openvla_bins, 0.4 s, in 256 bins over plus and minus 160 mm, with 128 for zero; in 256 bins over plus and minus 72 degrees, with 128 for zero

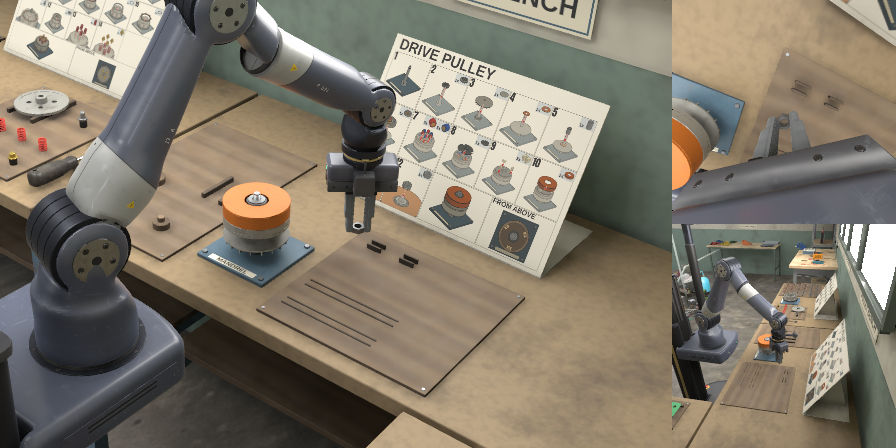R 36 -1 1721, -5 84 54, 100 0 9, 18. Base. Camera 1000, 5 -84 -54

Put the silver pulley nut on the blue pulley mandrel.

80 88 104 132 62 85 24 128 128 128
